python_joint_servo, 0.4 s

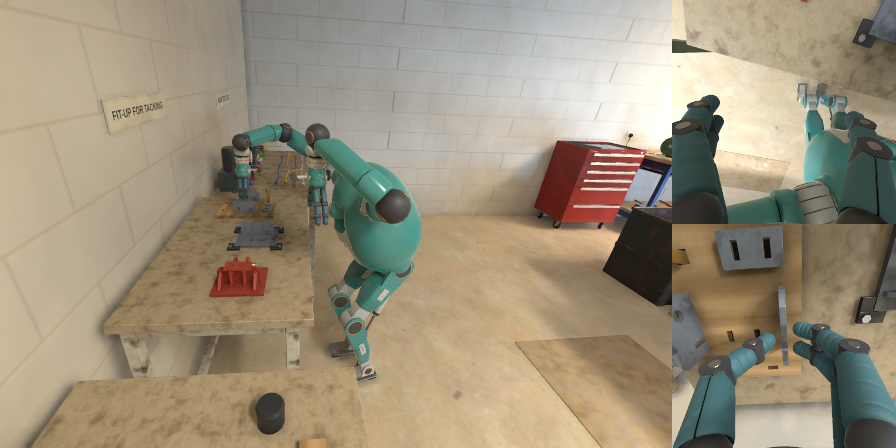R joints 140 69 -101 93 117 -86 -30, 531 -205 108, 0 1 -100, 21 98 1, 18, tips 0 -18 146, 12 17 147, -12 17 147. L joints 131 100 -60 119 -51 115 -31, 335 307 224, 0 0 -100, 0 -100 0, 126, tips 0 75 145, 12 -74 147, -12 -74 147. Torso joints 391. Base. Camera 577 1198 619, -30 -85 -43, -95 31 5
right.servo_j([2.446, 1.211, -1.770, 1.620, 2.037, -1.508, -0.524])
right.gripper.move(0.018)
right.move_thumb(0.000, -0.018, 0.146)
right.move_index(0.012, 0.017, 0.147)
right.move_middle(-0.012, 0.017, 0.147)
left.servo_j([2.291, 1.748, -1.047, 2.071, -0.889, 2.012, -0.536])
left.gripper.move(0.126)
left.move_thumb(0.000, 0.075, 0.145)
left.move_index(0.012, -0.074, 0.147)
left.move_middle(-0.012, -0.074, 0.147)
torso.move(0.391)
base.move(0.000, 0.000, 0.000)

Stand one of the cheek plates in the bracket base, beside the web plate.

right.servo_j([2.440, 1.208, -1.771, 1.623, 2.030, -1.504, -0.524])
right.move_thumb(0.000, -0.017, 0.146)
